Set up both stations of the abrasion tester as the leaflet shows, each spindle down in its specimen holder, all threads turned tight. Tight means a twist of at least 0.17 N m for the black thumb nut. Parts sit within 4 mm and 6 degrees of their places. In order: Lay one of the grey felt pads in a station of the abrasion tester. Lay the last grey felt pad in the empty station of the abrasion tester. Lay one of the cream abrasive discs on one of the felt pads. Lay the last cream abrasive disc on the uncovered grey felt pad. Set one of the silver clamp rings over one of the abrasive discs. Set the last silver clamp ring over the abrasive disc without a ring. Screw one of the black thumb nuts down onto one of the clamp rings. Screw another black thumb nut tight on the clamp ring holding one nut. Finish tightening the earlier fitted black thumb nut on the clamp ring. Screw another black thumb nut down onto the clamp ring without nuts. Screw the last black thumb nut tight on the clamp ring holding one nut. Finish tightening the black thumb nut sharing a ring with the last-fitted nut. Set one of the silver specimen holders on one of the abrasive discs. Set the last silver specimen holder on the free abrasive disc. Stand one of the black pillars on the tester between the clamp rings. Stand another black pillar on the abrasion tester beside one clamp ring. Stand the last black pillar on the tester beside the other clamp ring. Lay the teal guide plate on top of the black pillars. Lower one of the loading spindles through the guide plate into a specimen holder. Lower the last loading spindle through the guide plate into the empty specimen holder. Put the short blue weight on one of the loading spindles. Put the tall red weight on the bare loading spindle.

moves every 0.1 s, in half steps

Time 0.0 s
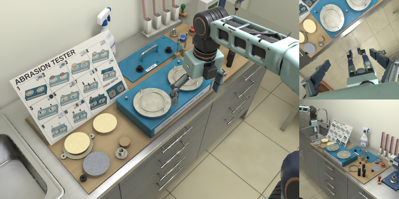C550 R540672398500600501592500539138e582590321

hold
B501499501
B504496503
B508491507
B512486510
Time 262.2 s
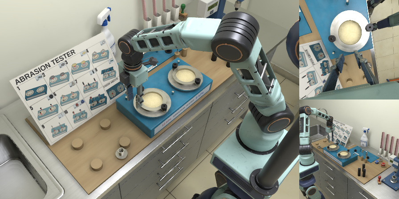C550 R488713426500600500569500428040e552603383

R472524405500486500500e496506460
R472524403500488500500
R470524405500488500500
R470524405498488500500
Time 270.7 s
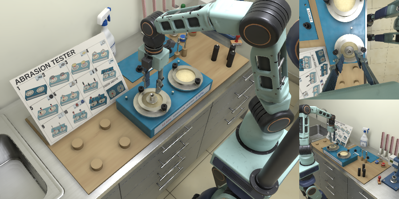C550 R507702438500600500580500441042e568595386

hold
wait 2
B500497500
B500492500
B500487500
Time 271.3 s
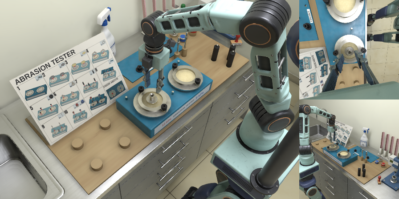C550 R507702439500600500580500441042e569595387

B500482500
B500478500
B500474500
B500470500
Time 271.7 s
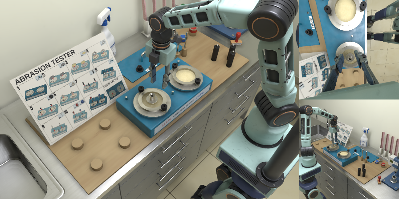C550 R514702445500600500580500441042e575595394

B500467500
B501465500
B501464500
R500500500 B500464500
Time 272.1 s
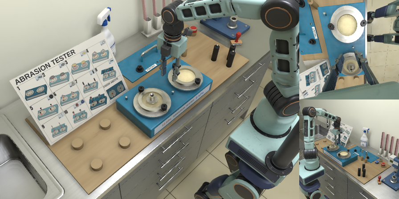C550 R525702456500600500580500441042e586595404

B500464500
B500464500
B500466500
B500469500
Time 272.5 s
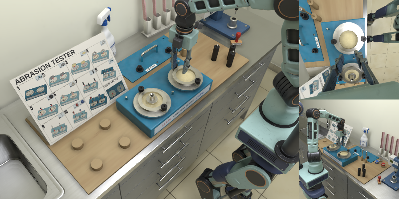C550 R536702466500600500580500441042e597595415

B500473501
B500477501
B500481500
B500485499
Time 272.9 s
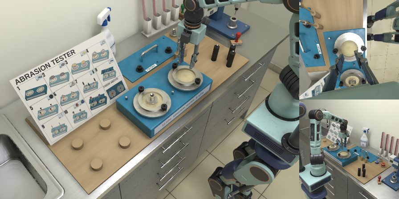C550 R544702474500600500581500441042e605595422

B500490500
hold
hold
hold
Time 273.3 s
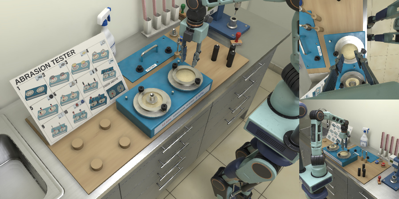C550 R546702475500600500581500441042e607595424

hold
hold
R499484512500498500500
R499470528502496498500
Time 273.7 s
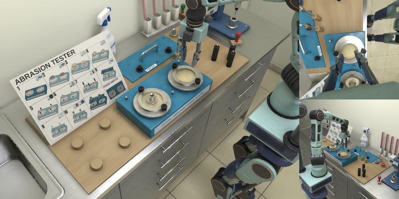C550 R546701476500600500581500441042e607595424

R497478560502492498500
R494496586502488498500
R492506602504486498500
R494508606506484496500
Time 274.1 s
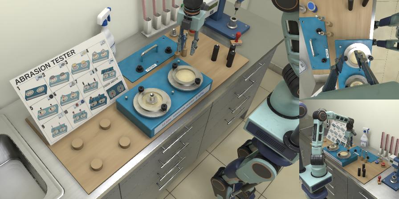C550 R545698493501600502585500448042e599599429

R496508604506482496500
R494508606506482498500
R494508604508480498500
R494506602510480498500
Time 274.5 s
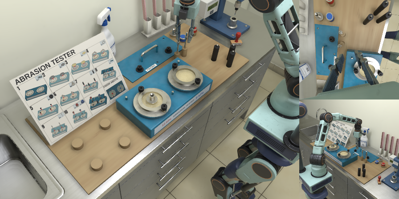C550 R544700516504600507592499460042e588606441

R494506604510478498500
R494508606508478498500
R494510604508478500500
R494510604510478500500
